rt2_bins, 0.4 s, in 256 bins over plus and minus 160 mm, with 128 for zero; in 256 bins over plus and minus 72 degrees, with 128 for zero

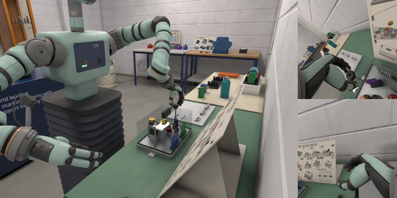R 510 -419 212, 14 81 -57, 99 -17 0, 35, tips 13 15 104, 20 63 105, 6 63 105. L 490 99 135, 0 0 -100, -32 -95 0, 35, tips 13 -15 105, 20 -63 105, 5 -63 105. Base. Camera 803 -643 469, -49 80 -36, 85 52 -2

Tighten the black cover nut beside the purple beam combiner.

0 128 128 128 128 128 128 142 128 128 128 128 128 128 128 128 128 129 129 128 127 128 208 145 128 128 128 128 128 128 128 128 128 128 128 128
